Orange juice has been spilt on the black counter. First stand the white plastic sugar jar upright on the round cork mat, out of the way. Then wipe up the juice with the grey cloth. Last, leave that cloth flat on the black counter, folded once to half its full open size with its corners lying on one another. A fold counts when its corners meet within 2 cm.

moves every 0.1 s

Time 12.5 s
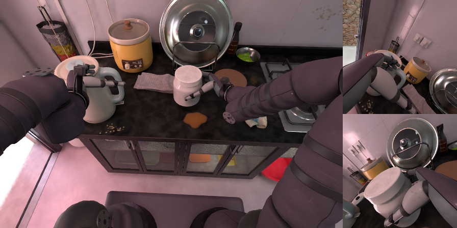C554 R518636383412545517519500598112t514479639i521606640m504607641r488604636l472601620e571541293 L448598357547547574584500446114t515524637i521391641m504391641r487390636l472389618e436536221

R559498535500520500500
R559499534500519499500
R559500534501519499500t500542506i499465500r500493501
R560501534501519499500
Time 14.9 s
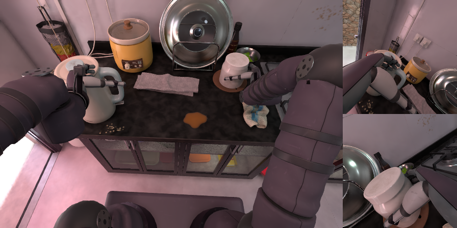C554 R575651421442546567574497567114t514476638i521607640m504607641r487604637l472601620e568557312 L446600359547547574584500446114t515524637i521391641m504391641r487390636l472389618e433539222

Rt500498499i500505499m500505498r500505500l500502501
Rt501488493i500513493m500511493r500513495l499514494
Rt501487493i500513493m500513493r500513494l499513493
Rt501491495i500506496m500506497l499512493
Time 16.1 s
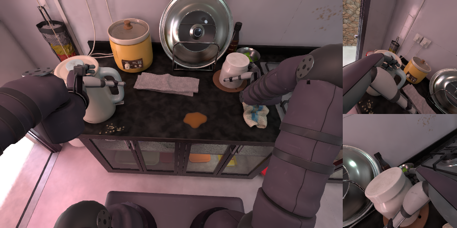C554 R577648420441546567574497567114t515464631i521622633m504621633r487621629l471623610e570555311 L448598357547547574584500446114t515524637i521391641m504391641r487390636l472389618e436536220

R522483476t500489490l499509492
R530476466r500507495l499505495
R535472459501499500500t500498497
R534471457501497499500e521478459
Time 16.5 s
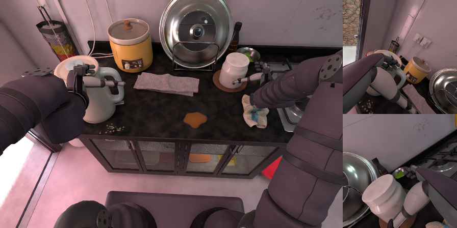C554 R583645412442546567574496567114t515453621i521634624m504633623r487634619l469633601e574552304 L446600359547547574584500446114t515524637i521391641m504391641r487390636l472389618e433539222

R525474462502494496500t500499499e518482464
R512479469504489493500
R500485478505485489500
R490488484506482487500
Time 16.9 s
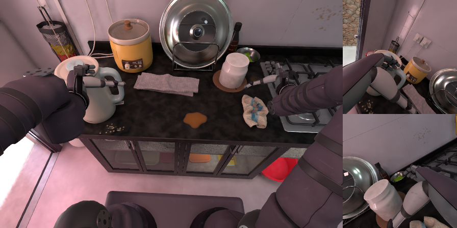C554 R591636401439547564569491572114t515452620i521634623m504633623r487634619l469633600e581545293 L448598358547547574584500446114t515524637i521391641m504391641r487390636l472389618e436536221

R485491487506481486500
R483491488507480486500
R482491488507480486500
R482492489507479485500
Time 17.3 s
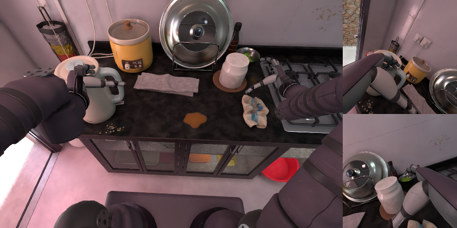C554 R586633396434554553548475584114t515452620i521634623m504633623r487634619l469633600e583544290 L448598357547547574584500446114t515524637i521391641m504391641r487390636l472389618e436536221

R481492489507479485500
R482492489507479485500
R481491489507480486500
R481491489507480486500
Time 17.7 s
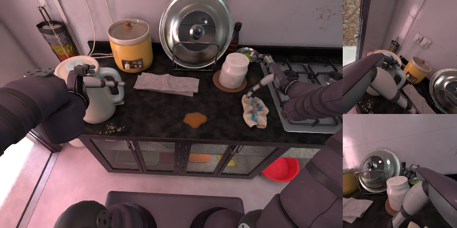C554 R580632393433561543523463590114t515452620i521634623m504633623r487634619l469633600e584544288 L448598357547547574584500446114t515524637i521391641m504391641r487390636l472389618e436536221

R479492490507479486500
R477495491507479485500
R471499495507479485500
R465503500507480485500
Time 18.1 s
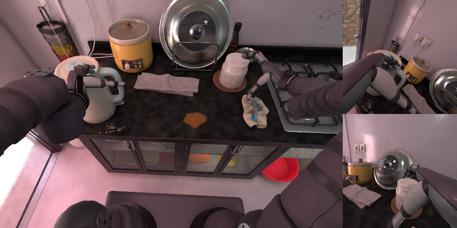C554 R573630390435569533496454589114t515452620i521634623m504633623r487634619l469633600e584543288 L448598357547547574584500446114t515524637i521391641m504391641r487390636l472389618e436536221

R457509506507480485500
R452513510506480485500
R449515512506479485500
R448516513507479485500e483508525
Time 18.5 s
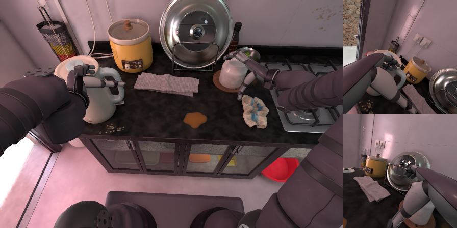C554 R559634392441577524470451582114t515452620i521634623m504633623r487634619l469633600e581545293 L448598357547547574584500446114t515524637i521391641m504391641r487390636l472389618e436536221

R448517512507480486500
R447517512507480486500
R447517512507480485500
R446517512507480485500
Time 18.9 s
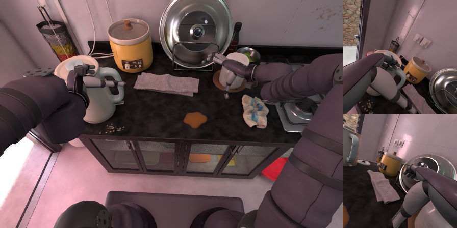C554 R544640396449584517445453569114t515452620i521634623m504633623r487634619l469633600e576548301 L448598357547547574584500446114t515524637i521391641m504391641r487390636l472389618e436536221

R447516512507480485500
R446516512507480486500
R449516511507480486500
R451516510507482487500
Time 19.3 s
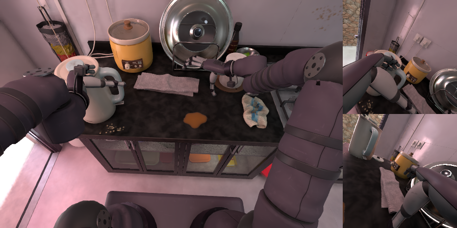C554 R528646400460591514425459551114t515452620i521634623m504633623r487634619l469633600e569551308 L448598357547547574584500446114t515524637i521391641m504391641r487390636l472389618e436536220

R460512508506485489500
R470509506504489491500
R482504504
hold
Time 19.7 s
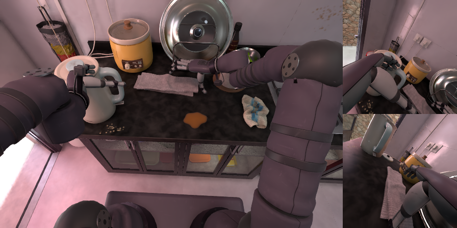C554 R516652403468594513415465539114t515452620i521634623m504633623r487634619l469633600e561556314 L446601359547547574584500446114t515524637i521391641m504391641r487390636l472389618e433539222

R497500500501499499500
hold
hold
hold
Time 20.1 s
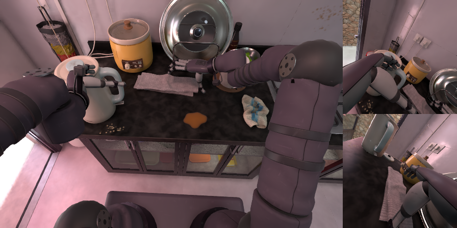C554 R517650402469594513413466537114t515452620i521634623m504633623r487634619l469633600e562554313 L448598357547547574584500446114t515524637i521391641m504391641r487390636l472389618e436536220

hold
Rt520514509i501504499m500503501
Rt557548512i503513496m500512502r499505500
Rt574592495i504517493m501526499r498514499l497501498
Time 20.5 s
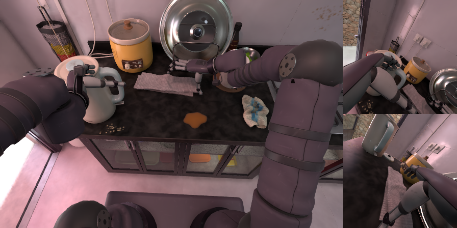C554 R517650402469594513413466537114t542469630i522640622m503639625r487636619l469633600e562554313 L448598357547547574584500446114t515524637i521391641m504391641r487390636l472389618e436536220

Rt548621465i505519488m501532491r496519497l493501498
Rt495614449m501518494r496520492l491503496
Rt471570467m500504499r497511494l493504495
Rt473531486m500502499
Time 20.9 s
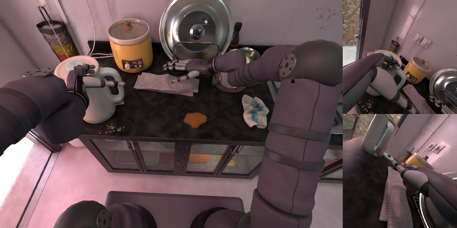C554 R517650402469594513413466537040t577609585i527659610m504668619r482661611l460634599e562554313 L448598357547547574584500446114t515524637i521391641m504391641r487390636l472389618e436536220

Rt486510496l499502497
R500501499t492504500
R500507500
R499517502
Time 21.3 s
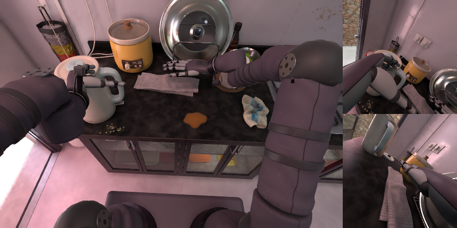C554 R517650402469594513413466537032t563618582i527659610m504671616r482661611l460634600e562554313 L448598357547547574584500446114t515524637i521391641m504391641r487390636l472389618e436536220

R499530504
R498540506500499501500
R498546507
R498547507
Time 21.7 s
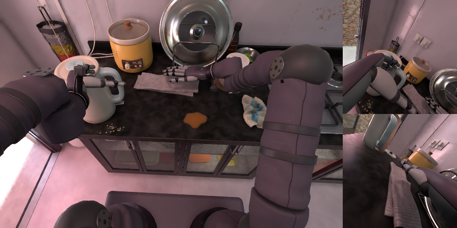C554 R516662404468594513413466536031t561619583i527659610m504671616r482661611l460633600e562561319 L448598357547547574584500446114t515524637i521391641m504391641r487390636l472389618e436536220

R498542505
R499535503l499503496
R500529501
R500523500
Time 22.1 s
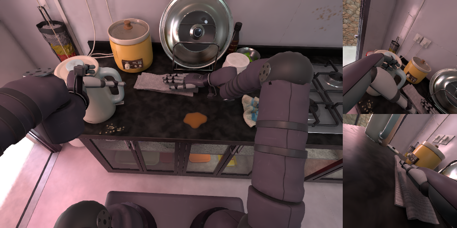C554 R514676407468594513414466537031t561619583i527659610m504671616r482661611l459633600e559571326 L446601359547547574584500446114t515524637i521391641m504391641r487390636l472389618e433539222

R499519500
R500514499
R500509499
hold
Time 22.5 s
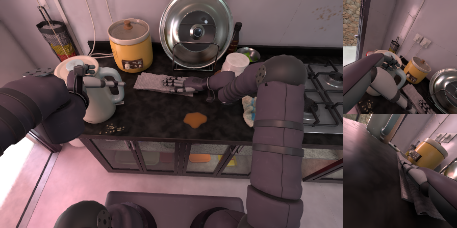C554 R514681407468594513414465536032t561619583i527660609m504672615r482661611l459634600e559574328 L446601359547547574584500446114t515524637i521391641m504391641r487390636l472389618e433539222

Rl499503496
Rl499503495
Rm499498502l499503494
Rl499503494
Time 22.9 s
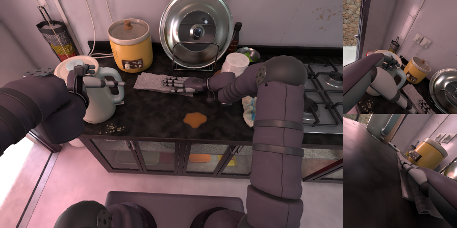C554 R515679406467593514414464536032t561619583i527660609m504672615r482662610l459635598e562572327 L448598357547547574584500446114t515524637i521391641m504391641r487390636l472389618e436536220

R501501497i500499501l499503493
R506501491m500497503l499502495
R513501483499498499500i500499502
R522501471499497499500m500497504r500499502l500499502
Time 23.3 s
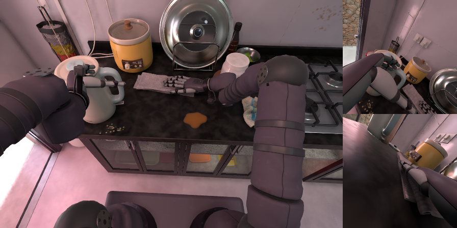C554 R514682406467593514414464536032t561619583i527660609m504672615r482662610l458637593e560573327 L446601359547547574584500446114t515524637i521391641m504391641r487390636l472389618e433539222

R531501461499495499500l500500502
R536501453499495498500r500498502l500499503
R538502450499494498500i501498502m500496504
R538502449499494498500r500498502
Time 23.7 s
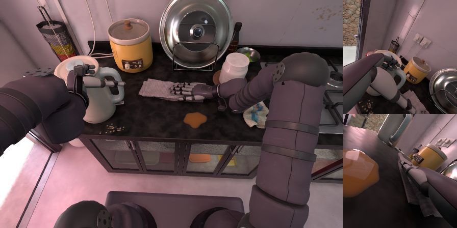C554 R526679392466593512412464531032t561618583i527660610m504672615r481662610l458636596e569566321 L448598357547547574584500446114t515524637i521391641m504391641r487390636l472389618e436536220

R539503449499494499500i501498502m501496504
R538502449499494499500
R535503450499494499500m501496505r501498502
R527502454i501498502
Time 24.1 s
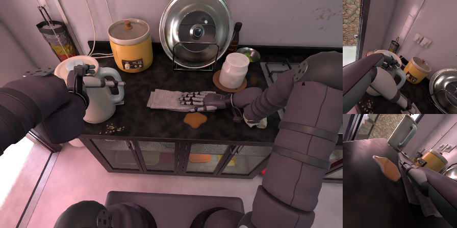C554 R537680377465593511410464526032t561618583i527660610m504671615r481662611l458636596e576562316 L448598357547547574584500446114t515524637i521391641m504391641r487390636l472389618e436536221

R519502458e507488486
R512502462498498498500e504488487
R508502464i501498502
R506502466m501495505r500498502
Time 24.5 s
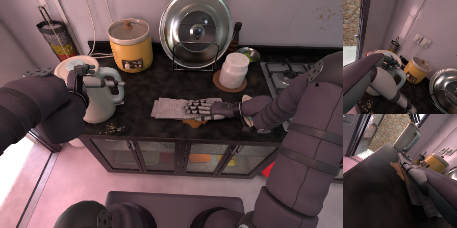C554 R542680365465593510410463524032t561618583i527659610m504671616r482661611l458636596e578558311 L448598357547547574584500446114t515524637i521391641m504391641r487390636l472389618e436536221

R506502466
R510502467
R515502469
R522502475
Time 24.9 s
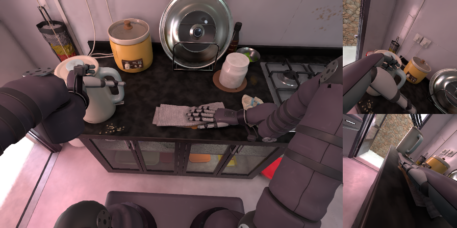C554 R545680356465593509410463524032t561618583i527659610m504671616r482661611l458636596e581555307 L448598357547547574584500446114t515524637i521391641m504391641r487390636l472389618e436536221

R528502484m501495506r501498503
R531502497
R529502510i501498502m501495506
R516502520
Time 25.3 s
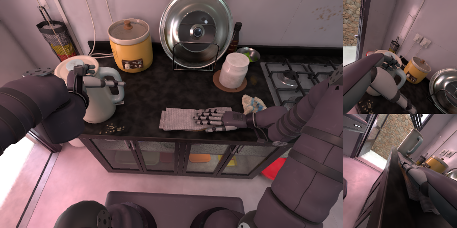C554 R553679353465593509410464523032t561618583i528659610m506671616r483661611l458636596e584556306 L448598357547547574584500446114t515524637i521391641m504391641r487390636l472389618e436536221

R499502525r499498502 L500500500
R479502521m498495506
R463502514i499499502
R454502502i499499502r498498502
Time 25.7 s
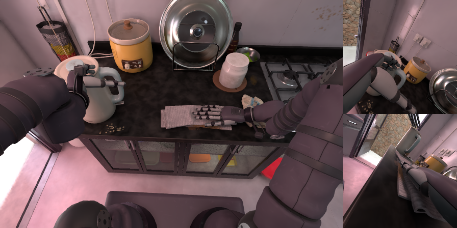C554 R550680360464593509410463523031t561619583i528659610m505671617r482661611l458636596e582558309 L448598358547547574584501446114t515524637i521391641m504391641r487390636l472389618e436536221

R454502490i499499501m498495505
R470502478
R490502472r500499501
R501502476
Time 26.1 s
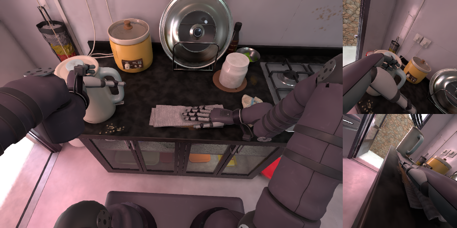C554 R539679356464593509410463524031t561619583i526659610m502670617r480661611l458636596e579555308 L448598358547547574584500446114t515524637i521391641m504391641r487390636l472389618e436536221

hold
Ri501499501m502495505r501499502
R501502496r502499502
Ri502499501
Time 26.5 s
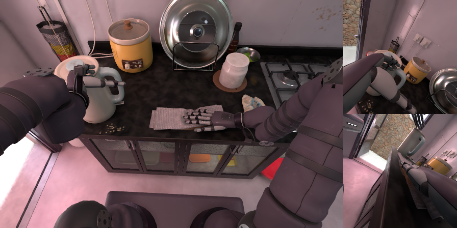C554 R540680353465593509410463524032t561618583i526659610m503671616r481662611l458636596e580554306 L448598358547547574584500446114t515524637i521391641m504391641r487390636l472389618e436536221

Rm502495505r502498502
Ri502499502
R504502498
R520502495m502495506r501498502
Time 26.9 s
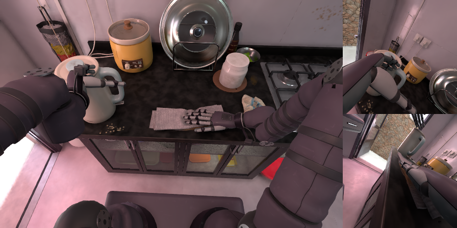C554 R541680353465593509410463524032t561619583i527660610m504671616r482662611l458636596e580554306 L448598358547547574584500446114t515524637i521391641m504391641r487390636l472389618e436536221

R539502494
R553502499
R555502508
R534502519
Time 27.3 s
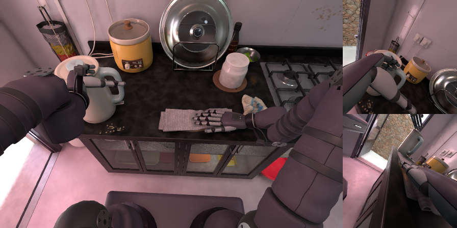C554 R553680353465593509410464523032t561618583i529660610m506671616r483661611l458636596e584556305 L448598358547547574584500446114t515524637i521391641m504391641r487390636l472389618e436536221

R508502526i499498502m499494506r499498502
R477502524
R456502517i498498502m498495506
R445502503i498499501m498495505
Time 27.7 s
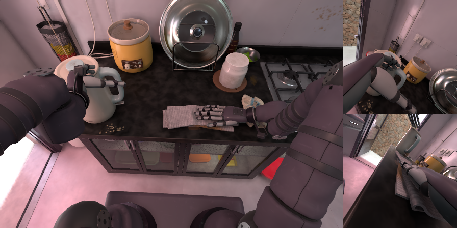C554 R551679360464593509410463523031t561618583i528659611m505670617r482661611l458636596e583558309 L448598358547547574584501446114t515524637i521391641m504391641r487390636l472389618e435536221

R448502489i498499501m498495505r499499501e479489500
R471502476
R499502470m500496505
R528502474i501499500 L500499499
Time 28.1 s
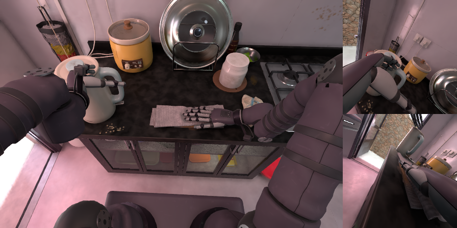C554 R540679355464593509410463524031t561618583i525659610m502671616r481661611l458636596e579555308 L448598358547547574584500446114t515524637i521391641m504391641r487390636l472389618e436536221

R548502483
R555502498i502499501m502495506
R550503512
R524502522
